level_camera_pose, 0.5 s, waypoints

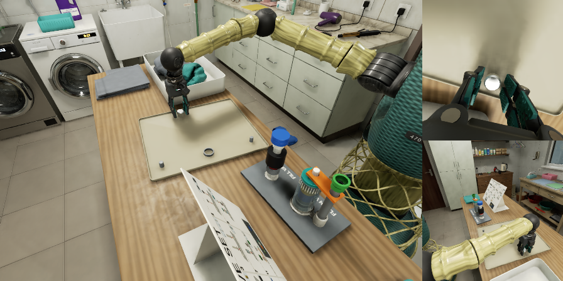R -158 578 841, 0 100 0, -92 0 -38, 43. Camera 612, -2 67 74, 100 3 0
R461644460500600500408500462043

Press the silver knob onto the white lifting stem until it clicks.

R461644460500600500408500462020
